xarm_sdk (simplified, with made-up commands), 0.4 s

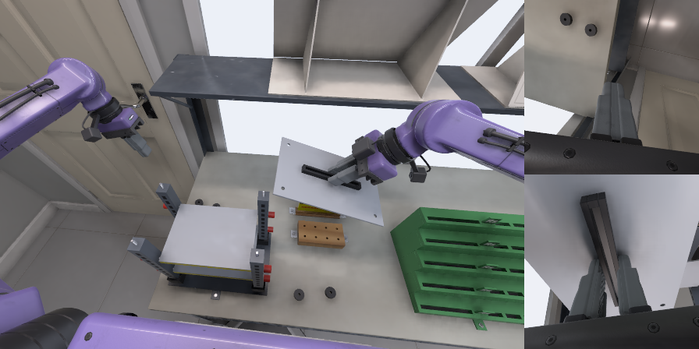R 443 -135 270, 10 56 -82, -99 7 -7, 18. L 513 385 230, 0 -25 -97, 1 97 -25, 0. Base. Head 6 52. Camera 126 7 654, 62 6 -78, 10 -99 0
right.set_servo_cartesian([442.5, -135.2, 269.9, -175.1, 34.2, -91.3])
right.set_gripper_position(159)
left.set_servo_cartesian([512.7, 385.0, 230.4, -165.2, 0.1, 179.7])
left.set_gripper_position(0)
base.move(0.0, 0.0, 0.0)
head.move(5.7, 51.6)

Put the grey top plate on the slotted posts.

right.set_servo_cartesian([393.6, -44.3, 327.7, -178.6, 29.2, -91.3])
right.set_gripper_position(0)
left.set_servo_cartesian([512.6, 385.3, 230.5, -165.2, 0.1, 179.7])
base.move(0.1, 0.0, 0.0)
